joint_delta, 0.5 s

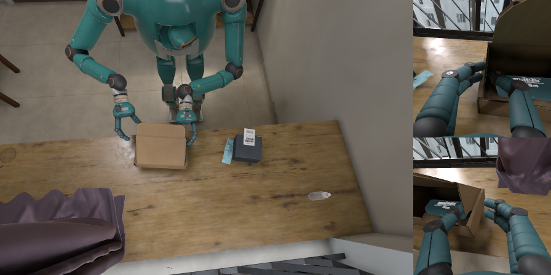R joints 24 50 -23 128 -2 -54 144, 539 -230 485, 92 13 -37, 14 -99 0, 35, tips 0 -41 149, 12 11 146, -12 11 146. L joints 43 15 -47 102 -41 -68 158, 579 15 464, 98 -2 -22, -1 -100 1, 1, tips 0 14 146, 12 -1 143, -12 -5 144. Torso joints 438. Base. Camera 866 31 1354, -32 7 -94, 9 99 5

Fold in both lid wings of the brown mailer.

R741682450381978485330502t500494497i500496500m500495500 L499507506494503495498499t500482493i500506497m500504498 B500500500
